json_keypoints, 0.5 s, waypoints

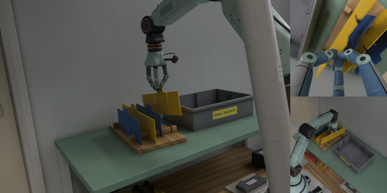R 528 36 194, 1 0 -100, 13 99 0, 0, tips 0 -10 145, 5 3 145, -5 3 145. Base. Camera -343 621 382, 84 -50 -21, -53 -85 -8
{"arm": {"points": [526.7, 36.4, 313.9, 526.6, 26.5, 193.8, 529.1, 46.3, 193.9], "thumb": [0.0, -10.5, 145.5], "index": [4.7, 3.4, 145.3], "middle": [-4.8, 3.3, 145.4]}, "base": [0.0, 0.0, 0.000]}

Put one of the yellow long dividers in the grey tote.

{"arm": {"points": [516.5, -25.5, 375.9, 503.8, -48.7, 256.0, 528.7, -2.5, 255.8], "thumb": [0.0, 14.5, 128.6], "index": [-25.1, -14.2, 116.6], "middle": [25.1, -14.2, 116.6]}, "base": [-0.1, -0.2, 0.000]}
